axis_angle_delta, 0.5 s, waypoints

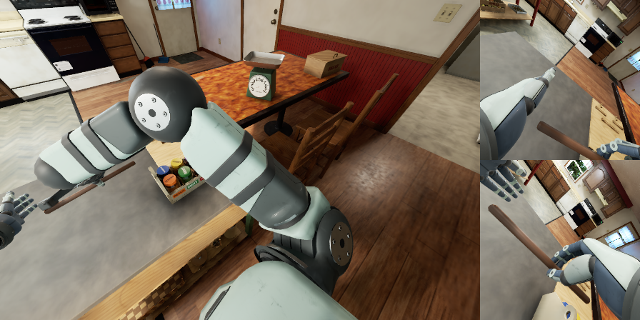R 618 -12 216, 17 -1 -99, 98 -10 17, 10, tips 14 28 105, 21 51 106, 6 51 105, -8 35 49. L 667 101 230, 33 -91 -23, -82 -40 41, 23, tips 47 -87 63, 22 -118 85, 3 -129 85, -15 -122 82. Base. Head -50 48. Camera 106 -57 639, 43 -51 -74, -77 -64 0

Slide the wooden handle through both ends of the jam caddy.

right position: 0.0 -0.1 0.0; rotation: -0.09 0.28 -0.95 0.7; gripper: 0.0; thumb: 0.0 0.6 -0.2; index: -0.1 -0.4 -0.2; middle: 0.0 -0.3 0.0; ring: 0.0 -0.1 0.1
left position: 0.0 -0.1 0.0; rotation: 0.95 -0.23 0.21 0.1; gripper: 2.4; thumb: 0.0 0.0 0.0; index: 0.0 -0.2 -0.3; middle: 0.0 0.0 0.0; ring: 0.0 0.0 0.0
base: 0.2 1.3 -2.5
head: 0.7 0.0
